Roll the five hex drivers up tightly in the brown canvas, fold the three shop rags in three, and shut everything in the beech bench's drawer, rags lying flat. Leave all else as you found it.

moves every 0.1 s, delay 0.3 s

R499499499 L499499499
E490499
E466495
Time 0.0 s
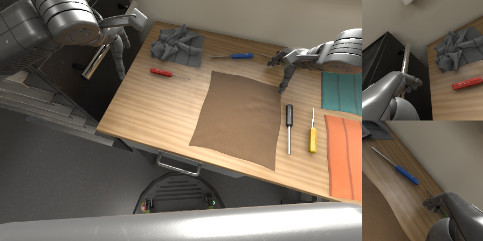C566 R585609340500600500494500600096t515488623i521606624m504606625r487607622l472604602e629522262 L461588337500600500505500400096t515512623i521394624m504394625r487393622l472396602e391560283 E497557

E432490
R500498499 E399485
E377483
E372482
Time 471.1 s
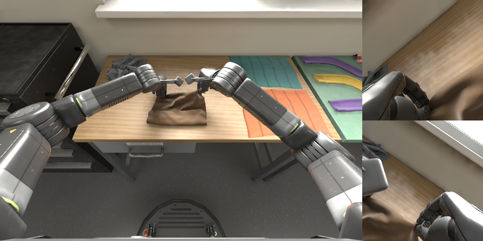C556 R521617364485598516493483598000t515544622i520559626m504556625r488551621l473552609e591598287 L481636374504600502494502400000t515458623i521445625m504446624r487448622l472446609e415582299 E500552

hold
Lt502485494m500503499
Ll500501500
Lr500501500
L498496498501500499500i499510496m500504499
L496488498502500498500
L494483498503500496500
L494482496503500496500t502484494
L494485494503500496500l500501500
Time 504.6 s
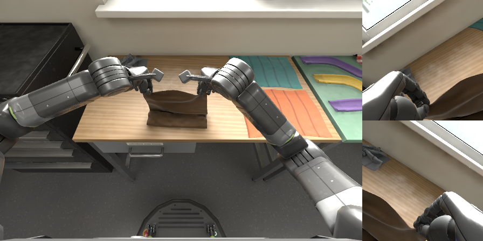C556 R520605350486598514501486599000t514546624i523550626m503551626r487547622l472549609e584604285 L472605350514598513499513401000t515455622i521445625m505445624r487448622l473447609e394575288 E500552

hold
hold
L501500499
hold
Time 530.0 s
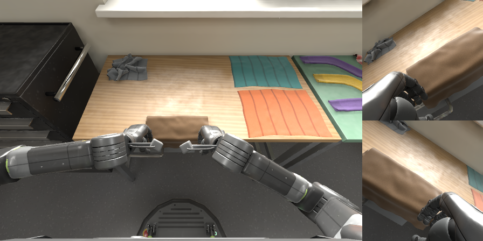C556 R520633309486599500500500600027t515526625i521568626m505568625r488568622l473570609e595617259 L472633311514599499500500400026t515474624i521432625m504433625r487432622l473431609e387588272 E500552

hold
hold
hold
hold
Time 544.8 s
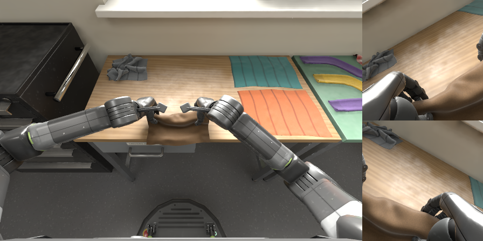C556 R517630339479598504500496600032t515523624i521571625m504570625r487566622l473568609e589613272 L476630339521598504500504400020t515471625i521436626m504435625r488441622l472439609e393586281 E500552

hold
hold
hold
R500500499t501500500i499500500r500501500 L500500499m500500499r500499500l500499500
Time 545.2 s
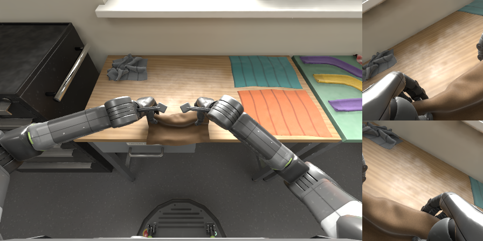C556 R517630339479598504500496600032t515523624i521571625m504570625r487566622l473568609e589613272 L476630339521598504500504400020t515471624i521437626m504435626r488441622l472439609e393586281 E500552

R500501499t501499500i500501500m500501500r500503500l500503500 L500501499t500501500i500497500m500498500r500495500l500495500
R500503499t500498500m500502500r500506500l500506500 L500503499t500504500i500495500m500496500r500491500l500491500
R500504499r500506500l500506500 L500504498t500504500i500495500m500496500r500491500l500491500
R501504499l500504500e503499499 L501504498r500494500l501494500e500499500
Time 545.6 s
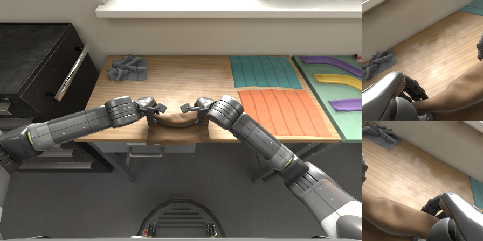C556 R517630339479598504500496600033t515523624i521571625m504570625r487566622l473568609e589613272 L476630339521598504500504400020t515471624i521437626m504435625r488441622l472439609e393586281 E500552

R501504499 L501505498
R500504499t500500501 L501505499
R500505498 L501505498
R500504498 L501504498
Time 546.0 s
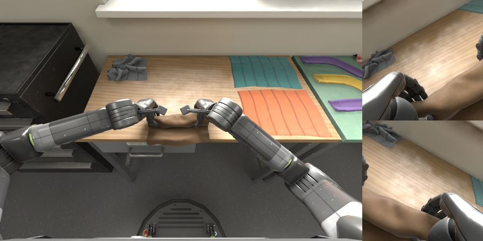C556 R517633339479598504500496600037t515521624i521572626m504572625r487573622l472575609e589613271 L476633339521598504500504400029t515475624i521431626m504431625r488431622l473429609e393586281 E500552

R500503499 L500503498
R500502499t500501499 L500502499
hold
hold
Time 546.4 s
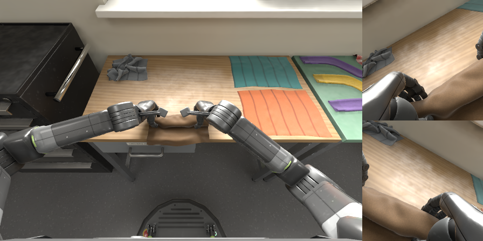C556 R517635339479598504500496600037t515521625i521572625m504572625r487573622l472575609e589614270 L476635339521598504500505400030t515476624i521431626m504430625r488430622l473428609e393587280 E500552

hold
Rt500501500i500498500m500499500r500498500l500499500 Lt500498500i500503500m500502500r500502500l500501500
Rt500504500i500495500m500496500r500494500l500495500 Lt500495500i500506500m500505500r500505500l500505500
Ri500495500 Lr500505500
Rt500504500m500496500l500496500 Lt500494500i500507500m500506500r500505500l500505500
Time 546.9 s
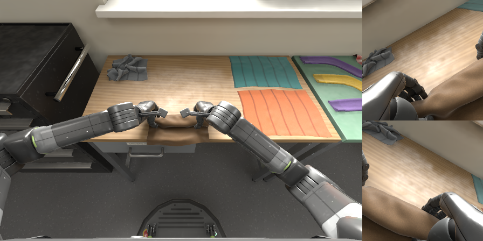C556 R517635339479598504500496600036t515522624i521572625m504572625r487573622l472575609e589614270 L476635339521598504500505400030t515476624i521431626m504430625r488431622l473428609e393588280 E500552

Rt500501500m499500500r500496500l500496500 Lt500498499i500503499m500504499r500504500l500504500
Rt501504499i500497499m500499500r500495500l500495500 Lt500493498i500506498r500505500l500506500
Ri500497499r500495500 Lt501490498i499507498m500503498r500505500l500505500
Rl500497500 Lm500503499
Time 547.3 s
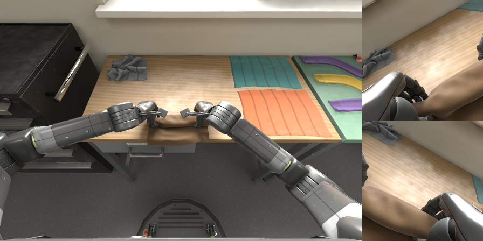C556 R517635339479598504500496600029t515524624i521568626m504568625r487568622l472569609e589614270 L476634339521598505500505400026t515475625i521433627m504433626r488437622l473434609e393587280 E500552

Rt500503500 Lt500492499
hold
Rt500503500i500497500
Rt500504500m500499500
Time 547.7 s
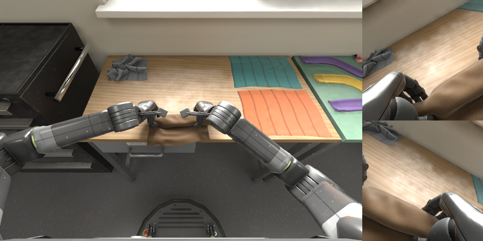C556 R517635339479598504500496600026t515526624i521567625m504568625r487564622l472565609e589614270 L476634339521598505500505400023t515473624i521434626m504435625r488441622l473440609e393587280 E500552

Rt500505499i500496500r500497499l500499500
Rt500506499m500498500
Ri499495499r500496499l500498500
Rt500504499i499496499
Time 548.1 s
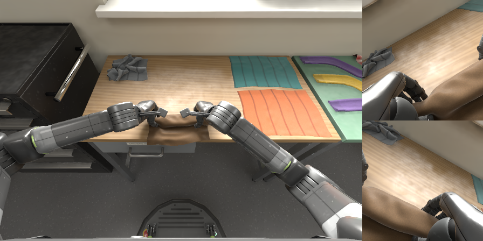C556 R517635339480598504500496600026t515526624i521567626m504567625r487564622l472564609e589614270 L476634339521598505500505400024t515473625i521434626m504435625r488441622l473440609e393587280 E500552

R500498500t500503500 L501501499
R500497501 L501500499499500500500
R500495502499500500500t500503500i500497500 L500498501498500500500
R500493502498500500500 L500496502497500500500
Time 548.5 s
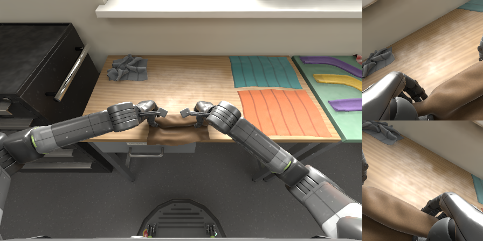C556 R517635339479598504500496600025t515526624i521566626m504566625r487563622l472562609e589614270 L476634339521598505500505400024t515473625i521434626m504435625r488441622l473440609e393587281 E500552

R501492503498500500500r501497500l500499500 L501494503497500500500
R501491504497500501500i500497499m500499500 L501493503497500500500
R500491504497500501500 L500492503497500500500
R500490503497500500500 L500491503497500500500t501496499i500503500m500501500l500501500
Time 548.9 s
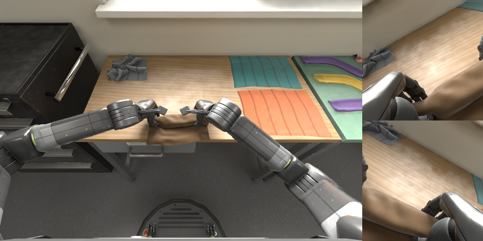C556 R517634339479598502500498600026t515525625i521566626m504565625r487562622l472562609e589613271 L476634339521598502500502400022t515472625i521435626m504436625r488442622l473440609e393587281 E500552

R501491503r500499500 L500492503497500500500r500501500
R501492503498500500500 L500492503498500500500t500497499m500501500
R501494502498500500500 L500494502498500500500t500497499i500503499m500501500r500501500l500501500
R500495501 L500495501m500501500r500501500
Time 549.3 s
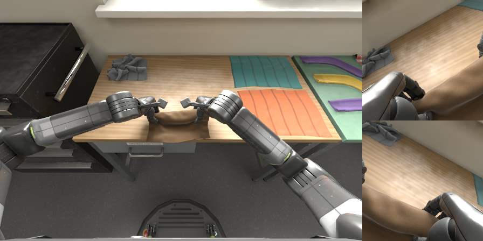C556 R517630341479598498500503600024t514526625i521564625m504565625r488559622l472561609e587611275 L476631341521598497500497400014t515468624i520439625m504437625r488442622l472440609e394584283 E500552

R500497500499500500500
Lt500497500
hold
hold
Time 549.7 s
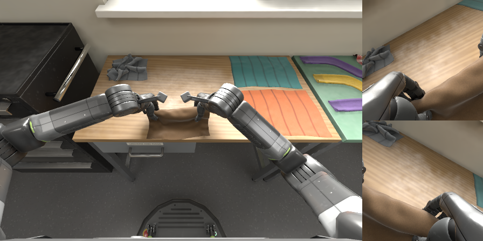C556 R517628342479598495500505600024t514526625i521564625m504565625r488559622l472561609e587611276 L476629342521598495500495400012t515467623i520440625m504438625r488443622l472441609e395584284 E500552

Li500503499m500501500r500501500l500501500
Li500503500
Lt500499500i500502500
Lr500501500l500501500
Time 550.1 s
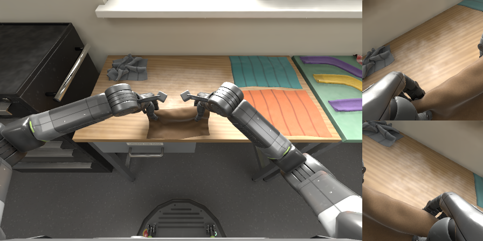C556 R517628342479598495500505600024t514526625i521564625m504565625r488559622l472561609e587611277 L476629342521598495500495400012t515467624i520440625m504439625r488444622l472442609e395583284 E500552

hold
Lr500501500l500501500
Lt500499500
hold
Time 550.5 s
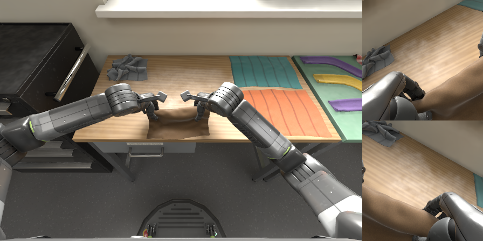C556 R517628342479598495500505600024t514526625i521564625m504565625r488559622l472561609e587611277 L476629342521598495500495400012t515467624i520440626m504439625r488445622l472443609e395583284 E500552

hold
R500497500 L500498500
R499496501 L500496501499500500500r500501500
R498494502499500500500 L498493502
R497492503 L497491503499500500500
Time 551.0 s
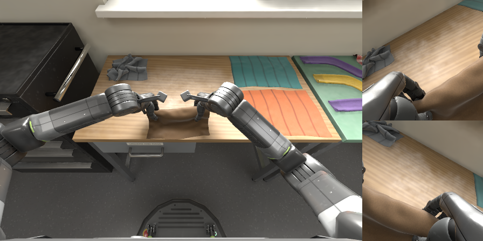C556 R517628342479598495500505600024t514526625i521564625m504565625r488559622l472561609e587610277 L476629342521598495500495400013t515468625i520440626m504439625r488445622l472444609e395583284 E500552

R496489504498500500500 L496489505498500500500
R494488505 L494488507
R491488507498501500500 L492487508498500500500
R489489507 L489488508
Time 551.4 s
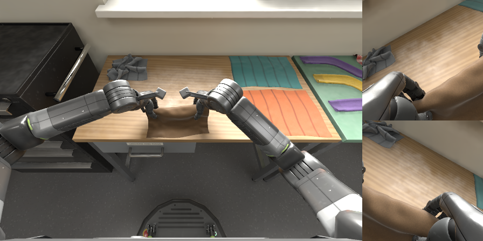C556 R516626343479598494500506600024t514526625i521564625m504565625r488559622l472561609e585610279 L475627343521598494500494400013t515468625i520440626m504439625r488446622l472444609e394582285 E500552

R485489508499500500500 L485489508498501501500
R482491508 L482490508
R479492509 L479491509500500500500e489489495
R477493510500500500500e481491515 L477493510
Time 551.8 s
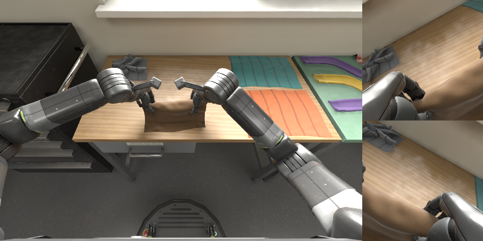C556 R513622346479597491501509600023t514526625i521564625m504565625r488559622l472561609e580607284 L472622346521597491500491400013t515468625i520440626m504439625r488446622l472444609e393579286 E500552

R475493510e483486517 L475493510
R475493510e485483517 L475493510
R476493509e483485514 L475493510
R477493510e479489511 L476494509
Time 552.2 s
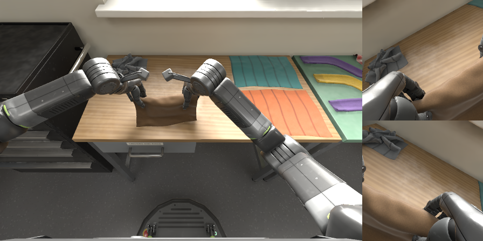C556 R503619351479597490501510599023t514526625i521564625m504565625r488559622l472561609e571602291 L462619351520597490499490401013t515468625i520440626m504439625r488446622l472444609e388574283 E500552

R476493510e477490510 L476494509
R476495509500500500500 L476494509499500500500
R476495508499500500500 L476494509
R476495508 L477495508499500500500
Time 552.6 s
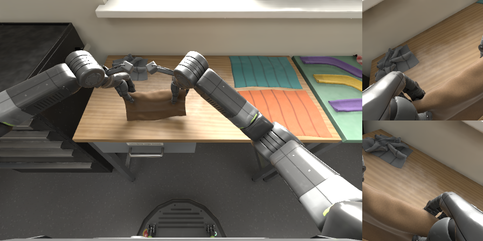C556 R492617355479597490501510599023t514526625i521564625m504565625r488559622l472561609e563597297 L451617355521597490499490401013t515468625i520440626m504439625r488446622l472444609e385572279 E500552

R476496508499500501500e479485509 L476497508499500500500
R477496507499500501500e483480511 L477497508498500500500
R477497507498500500500e483478511 L477497507
R477497507498500500500e481477510 L477496507498500501500
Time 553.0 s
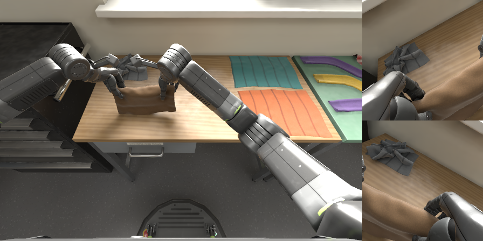C556 R483615359480597489501512599023t514526625i521564625m504565625r488559622l472561609e555594299 L442615359521597488499488401013t515468625i520440626m504439625r488446622l472444609e383570278 E500552

R477497507e481477508 L477497507
R478496507499500501500e480476507 L478496507499500500500
R482496505e483478506 L482497505499500500500
R486497504499501500500e485481504 L486498504499500500500
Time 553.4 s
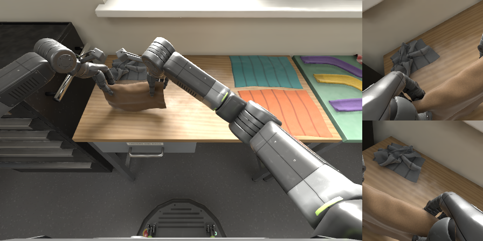C557 R471614362480597485500515599023t514526625i521564625m504565625r488559622l472561609e546582304 L430614363520597485499485401013t515468625i520440626m504439625r488446622l472444609e382568277 E500552

R491497503e488486502 L491498503
R495497502e492490501 L494498502499500501500
R499498500500500501500e496495501
hold
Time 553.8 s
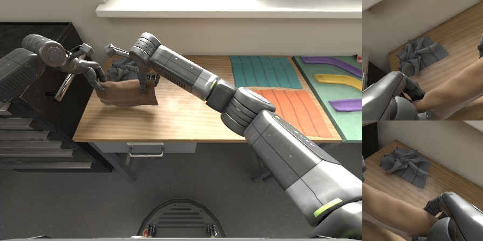C556 R464614365479597484501516599023t514526625i521564625m504565625r488559622l472561609e541576306 L423614365521596484499483401013t515468625i520440626m504439625r488446622l472444609e382567277 E500552

hold
R501498499
hold
hold
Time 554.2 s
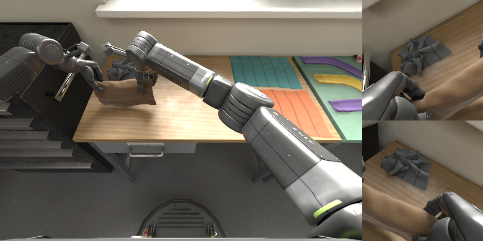C556 R462614365479596483501517599023t514526625i521564625m504565625r488559622l472561609e539574306 L422614366520596483499482402013t515468625i520440626m504439625r488446622l472444609e382567277 E500552

L501498498
R502497499 L501497498
hold
hold
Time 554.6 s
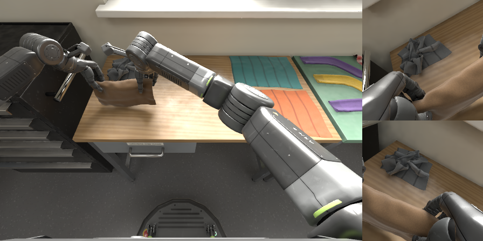C556 R462614365479596484501517599023t514526625i521564625m504565625r488559622l472561609e540574306 L422614366520596483499482402013t515468625i520440626m504439625r488446622l472444609e382567277 E500552

hold
hold
hold
hold
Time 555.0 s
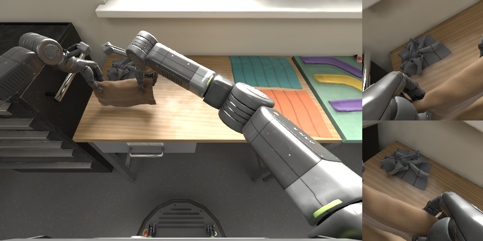C556 R462614365479596484501517599023t514526625i521564625m504565625r488559622l472561609e540574306 L422614366520596483499482402013t515468625i520440626m504439625r488446622l472444609e382567277 E500552

hold
hold
R501499498 L501499498
R501501496499500500500e500496501 L501501496499500499500
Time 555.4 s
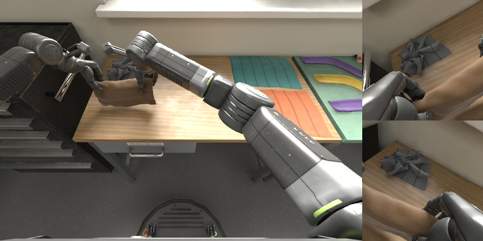C556 R463614365479596484501517599023t514526625i521564625m504565625r488559622l472561609e540574306 L422614366520596483499482402013t515468625i520440626m504439625r488446622l472444609e382567277 E500552

R501503494498500500500e501495502 L501503494
R501503492498500500500e501497502 L501504493498500500500
R500506490497499500500e501499501 L501505491497500500500
R500507489497499500500e501499501 L501506489497500500500
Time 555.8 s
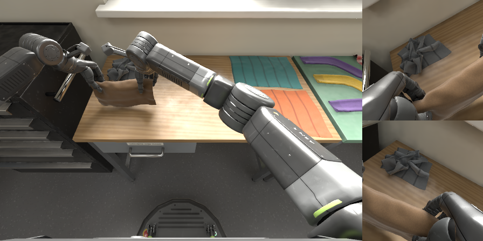C556 R463614365479596483501518598023t514526625i521564625m504565625r488559622l472561609e540573306 L422615365521596482499481402013t515468625i520440626m504439625r488446622l472444609e381568276 E500552

R501507488496500500500e501500500 L501507488497499500500
R501507488496500500500e502500500 L501507488497499500500
R501507488497500500500e502500500 L501507489497500500500
R501508489498500500500e502500500 L501508489
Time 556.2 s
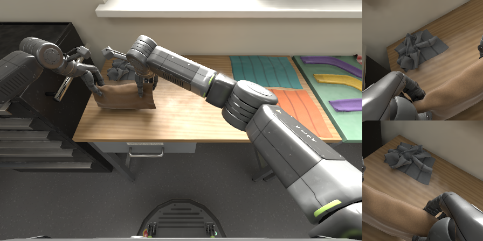C557 R462617361479596479500521598023t514526625i521564625m504565625r488559622l472561609e541573307 L422617361521595479499478402013t515468625i520440626m504439625r488446622l472444609e381568275 E500552

R501507489497500500500e502500500 L501508488498500500500
R501508488497500500500e502501500 L501508488497500500500
R501507488497500500500e502500501 L501507488497500500500
R501507488e502499501 L501507488497500500500
